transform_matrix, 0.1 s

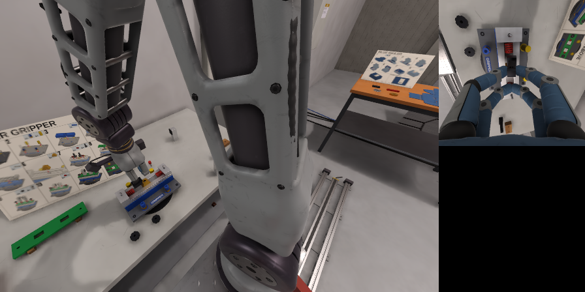R 680 86 157, 22 -2 -98, 98 1 22, 8, tips 18 -12 146, 18 12 146, -18 4 146, -18 -6 146. Base. Camera 258 129 564, 51 -54 -66, -73 -69 0
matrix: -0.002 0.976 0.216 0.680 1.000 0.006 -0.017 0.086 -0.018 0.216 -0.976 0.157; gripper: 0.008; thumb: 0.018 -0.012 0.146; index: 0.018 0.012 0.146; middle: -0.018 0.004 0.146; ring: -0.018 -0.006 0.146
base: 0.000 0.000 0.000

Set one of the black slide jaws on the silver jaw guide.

matrix: -0.002 0.976 0.218 0.679 1.000 0.006 -0.017 0.086 -0.018 0.218 -0.976 0.148; gripper: 0.000; thumb: 0.018 0.009 0.135; index: 0.018 -0.019 0.128; middle: -0.018 -0.025 0.127; ring: -0.018 0.023 0.127
